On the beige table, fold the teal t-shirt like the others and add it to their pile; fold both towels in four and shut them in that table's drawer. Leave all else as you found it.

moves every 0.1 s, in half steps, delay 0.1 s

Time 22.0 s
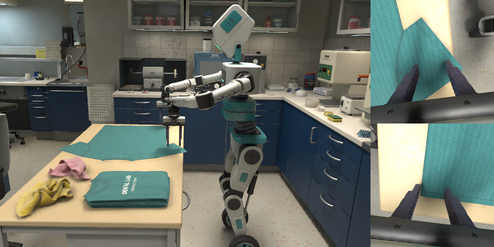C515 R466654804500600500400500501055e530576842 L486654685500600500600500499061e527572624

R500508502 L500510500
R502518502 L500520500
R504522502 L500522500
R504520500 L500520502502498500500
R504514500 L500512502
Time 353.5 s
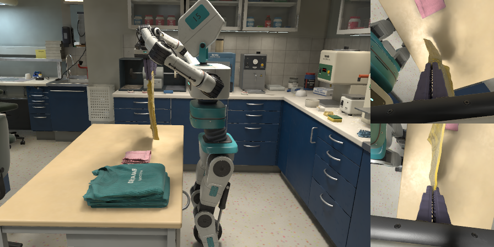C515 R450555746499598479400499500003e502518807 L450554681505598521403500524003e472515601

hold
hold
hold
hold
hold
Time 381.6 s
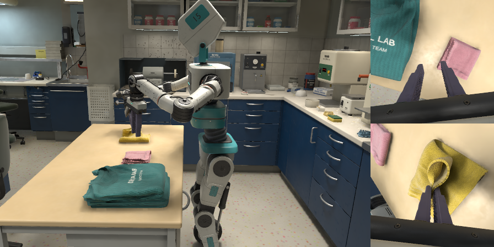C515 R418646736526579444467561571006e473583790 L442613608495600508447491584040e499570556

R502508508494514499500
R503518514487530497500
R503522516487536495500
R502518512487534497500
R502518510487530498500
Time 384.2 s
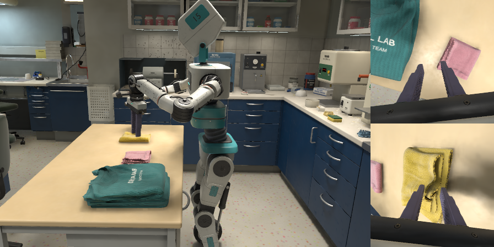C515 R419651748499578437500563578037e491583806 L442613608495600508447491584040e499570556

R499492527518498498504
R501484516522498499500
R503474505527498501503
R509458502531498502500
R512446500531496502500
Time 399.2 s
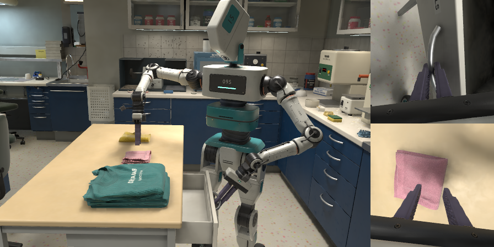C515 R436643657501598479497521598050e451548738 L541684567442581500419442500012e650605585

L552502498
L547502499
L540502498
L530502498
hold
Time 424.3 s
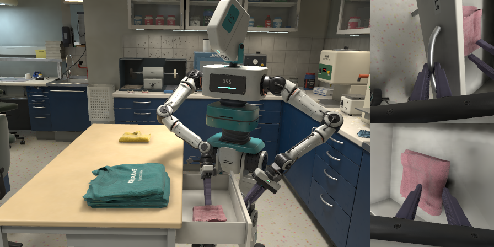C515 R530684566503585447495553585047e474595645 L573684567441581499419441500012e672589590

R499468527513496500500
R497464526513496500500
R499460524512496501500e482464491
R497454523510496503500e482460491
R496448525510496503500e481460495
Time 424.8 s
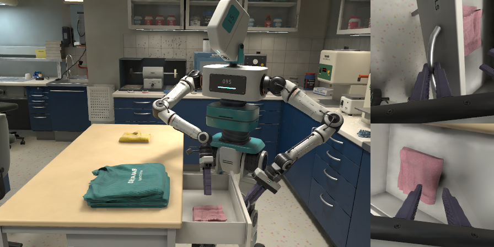C515 R529674574505590457491543590047e469587643 L573684567441581499419441500012e672589590

R496442525512496501500e480458497
R494438523512496501500e481460498
R491434524510496500500e479456501
R491428524510494500500
R490424525512494501500
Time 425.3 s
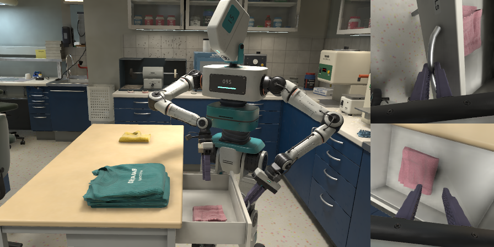C515 R528658581505594466487534593047e463576643 L573684567441581499419441500012e672589590

R491426524510496503500
R494454513506498502500
R499486504
hold
hold
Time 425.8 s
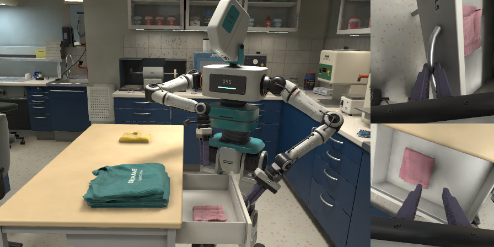C515 R526643585505596473483528595047e460567643 L573684567441581499419441500012e672589590

hold
hold
R502500497
hold
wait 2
R473490525503502500500
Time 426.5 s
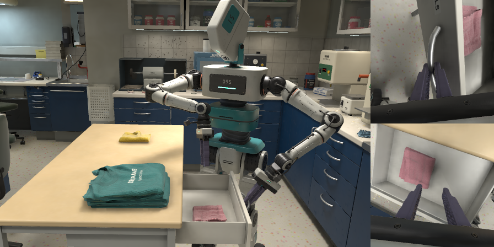C515 R526643585505596473483528595047e460567643 L573684567441581499419441500012e672589590

R445478548507502501500e456478547
R434474555507502501500e450470557
R436476556507502501500
R437478557509502502500
R437480557509502502500
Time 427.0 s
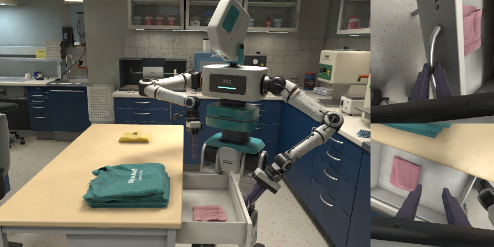C515 R511638598504597478485523596047e450562655 L573684567441581499419441500012e672589590

R440482557509502502500
R441482558509504502500
R441482558509504502500e473482573
R440484560509502502500e479478572
R442488561509502502500
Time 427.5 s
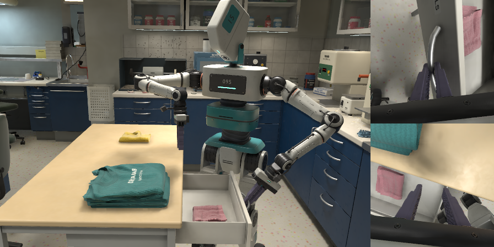C515 R495632614503599485487516598047e441558675 L573684567441581499419441500012e672589590

R443490562509502502500
R445490561509502502500
R445492561509502502500
R446496562509502502500
R445498564509504502500
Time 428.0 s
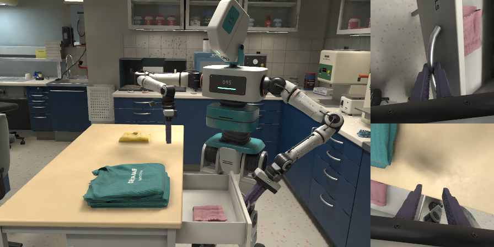C515 R479630631501600492489508599047e438556698 L573684567441581499419441500012e672590590

R445500566509504502500
R447500568509502502500e515496581
R447502570509502502500e521496580
R445504574507502501500
R445506576509502502500
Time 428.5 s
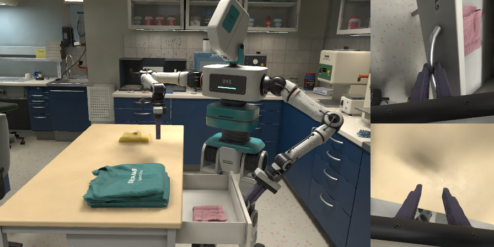C515 R464630650501600499491501600047e442555720 L573684567441581499419441500012e672589590

R447504578509502502500
R447504578509502502500
R447506578509504502500
R448508576509504502500e540502556
R451508576507502501500e539506551
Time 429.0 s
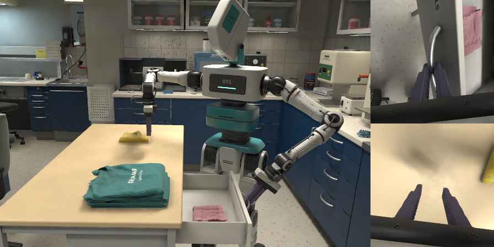C515 R449631672500600506494494600047e452555740 L573684567441581499419441500012e672589590

R454508575507502501500e535502543
R456508572509502502500e531500535 Le499498502
R457510568509502502500
R459512562509502502500
R464510558509502502500
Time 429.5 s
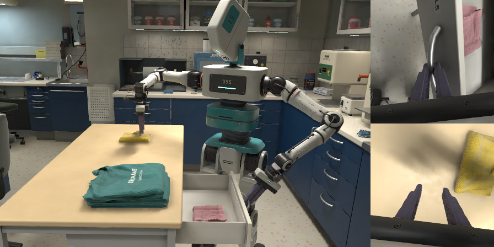C515 R436634692500599513496487599047e461555752 L573684567441581499419441500012e672590590

R468510554507502501500
R470512548504502501500
R473514545504502501500e511502511
R475514541e510504510
R476516537502500501500e509500507
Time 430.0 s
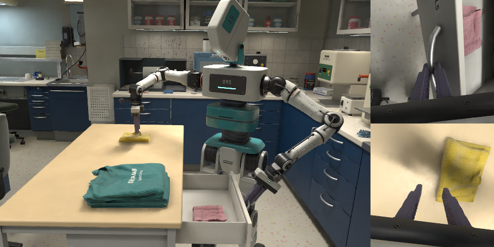C515 R428638706500598518497482598047e465554756 L573684567441581499419441500012e672590590

R477520536503500502500e505500507
R481522534
R482522529503500500500
R485520526
R492512514502500501500
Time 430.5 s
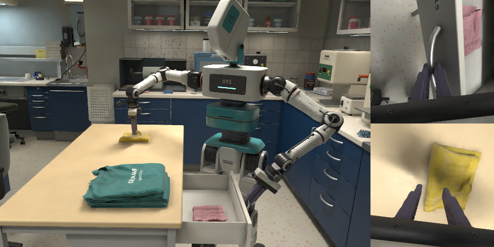C515 R422643715500598520498480598047e467554757 L573684567441581499419441500012e672590590

R499504504
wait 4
R500498500
hold
R500498500
hold
hold
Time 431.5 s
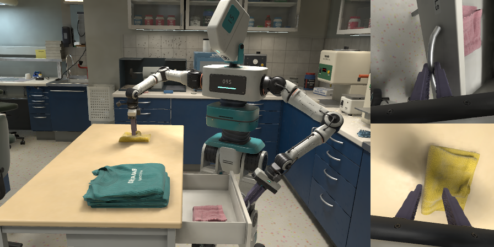C515 R422644716500598521498479598047e467554757 L573684567441581499419441500012e672590590

R499516502
R499530504
R499536504
R499534504500500500497
R499534504
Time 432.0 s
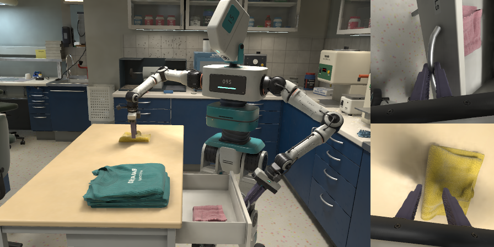C515 R421651717500598521498479598047e466554756 L573684567441581499419441500012e672590590

R499532504
R498520503
hold
hold
hold
hold
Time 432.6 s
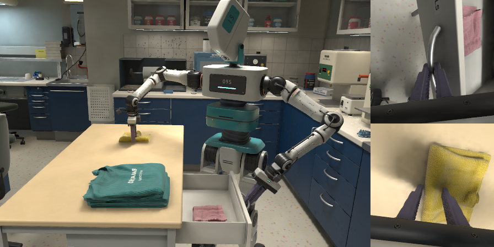C515 R421656718500598521498479598044e464554754 L573684567441581499419441500012e672590590

hold
R501500498
R503502500
hold
R500502500
R500502500
R500502500
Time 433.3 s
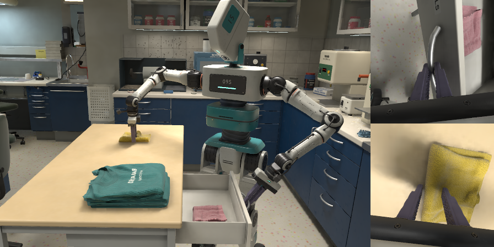C515 R421657718500598521498479598044e463554754 L573684567441581499419441500012e672590590

R500502500500500500497
R500502500
R500502500500500500494
hold
R500502500500500500497
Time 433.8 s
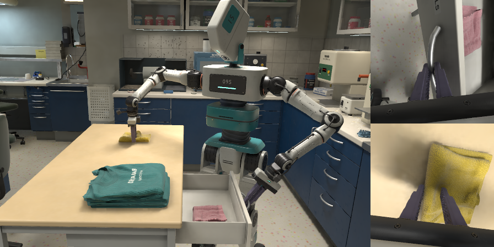C515 R421657718500598521498479598038e463554754 L573684567441581499419441500012e672590590

hold
R500502500
R500502500
R500504500500500500497
R500506500500500500509
R501506498
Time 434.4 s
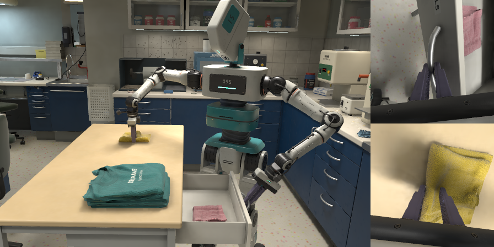C515 R421658718500598521498479598033e463554753 L573684567441581499419441500012e672590590

R500506500
R500504500497500500497
hold
R502504501500500500500
hold
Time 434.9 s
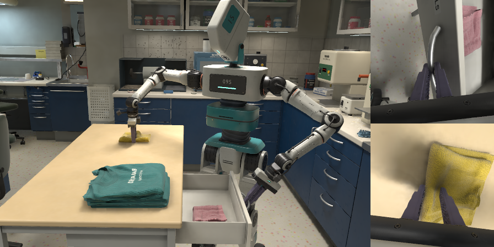C515 R421658718500598521498479598033e463554753 L573684567441581499419441500012e672590590

hold
hold
R500504500498500499496
hold
hold
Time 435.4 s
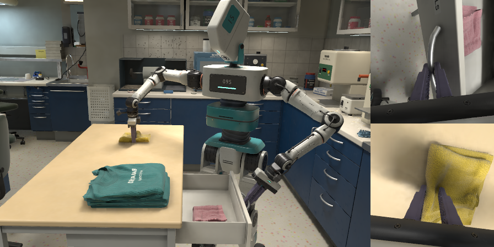C515 R421659718500598521498479598028e463554753 L573684567441581499419441500012e672590590

hold
R500504500500500500494
hold
hold
hold
R502504501500500500496
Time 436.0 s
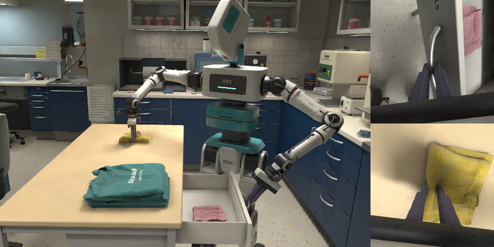C515 R421658718500598521498479598024e462554753 L573684567441581499419441500012e672590590

hold
R502506501500500500494
hold
hold
hold
R502504504498500499490
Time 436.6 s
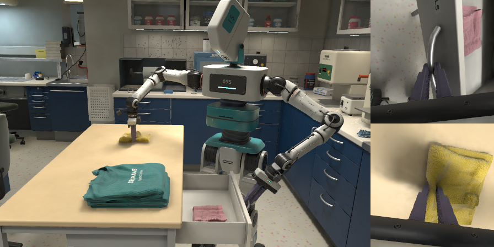C515 R421658717499598521498479598019e462554753 L573684567441581499419441500012e672590590

R502504504498500499490
R502508504501500498493
R502508504501500498493
R502506504500500500494
R502506504500500500494
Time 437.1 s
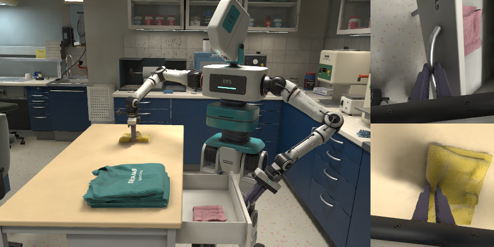C515 R421658717499598520497479598012e463554753 L573684567441581499419441500012e672590590

R502506504501500498494
hold
hold
R500494503
R501486506
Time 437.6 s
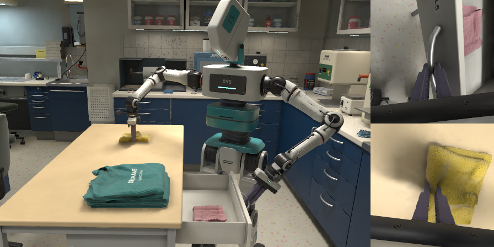C515 R421657717500598521497479598012e463554753 L573684567441581499419441500012e672590590

R501478508500502500500
R503470510
R503464510
R503460510
R503452515498500499500
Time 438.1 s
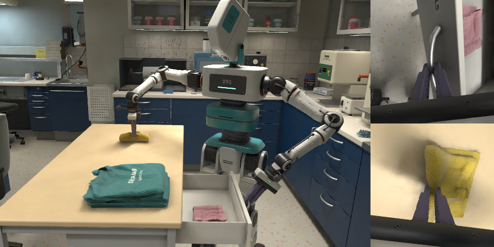C515 R421650720500598521498479598011e466553756 L573684567441581499419441500012e672590590

R505446519497500500500e533498523
R506440522497500500500e541500529
R506434525496500499500
R504438521496502499500
R504444514496502499500
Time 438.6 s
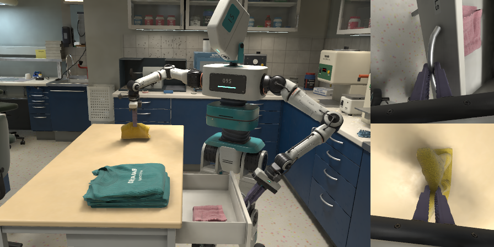C515 R422634726500599517498483599011e476552763 L573684567441581499419441500012e672589590

R507448498
R511454483498502499500e503504502
R516458467497502500500e497504498
R520462455e492502497
R522470449498502499500
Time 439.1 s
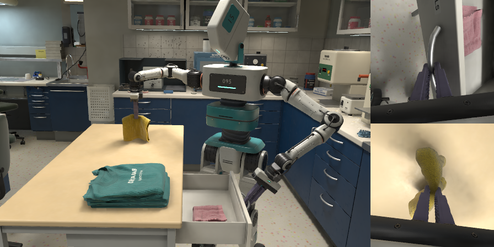C515 R426619720500599514500486599011e479551765 L573684567441581499419441500012e672589590

R522480446496502499500
R524490447
R525494449
R525496449498500499500
R525498446
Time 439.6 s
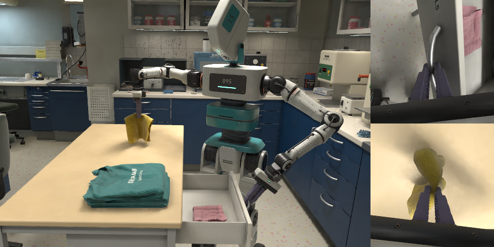C515 R432616707500599512501488599011e474551762 L573684567441581499419441500012e672589590

R526498444e469506478
R527498443e467508477
R526498441497500500500e467508474
R528498438
R529498437
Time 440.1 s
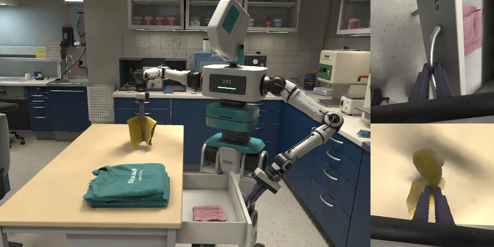C515 R440616690500599511501489599011e463552753 L573684567441581499419441500012e672590590

R531498435
R531498435498500499500
R532500433
R533500429497500500500
R534498425
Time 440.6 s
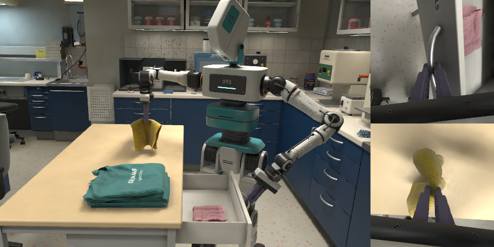C515 R447616673500599511501489599011e453553742 L573684567441581499419441500012e672590590

R534498425
R535500423498500499500
R536500422
R535498426497500500500
R523498455
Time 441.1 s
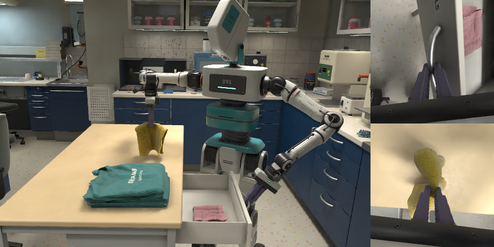C515 R457615652500599510501490599011e442556720 L573684567441581499419441500012e672590590

hold
R500500500
R500500500
hold
hold
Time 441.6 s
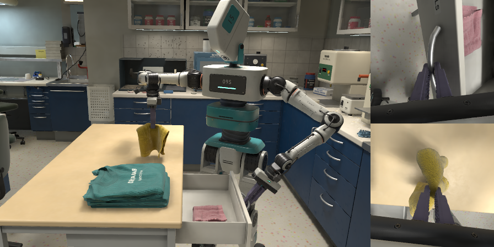C515 R459615648500600509501491600011e440556714 L573684567441581499419441500012e672590590

hold
hold
hold
hold
hold
